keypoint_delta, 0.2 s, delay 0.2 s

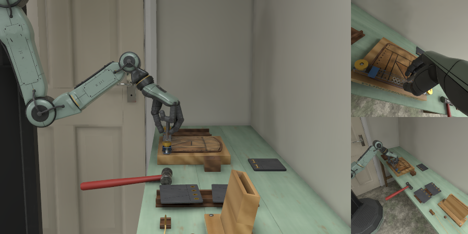R -32 297 1525, 0 100 0, 98 0 -20, 20, tips 20 37 148, 30 76 150, 8 76 149, -13 48 79. Base. Camera 1210, 0 16 99, 100 0 0

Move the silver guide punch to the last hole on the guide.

R499509500t500499500i500499500m500499500r500500500 B500500500
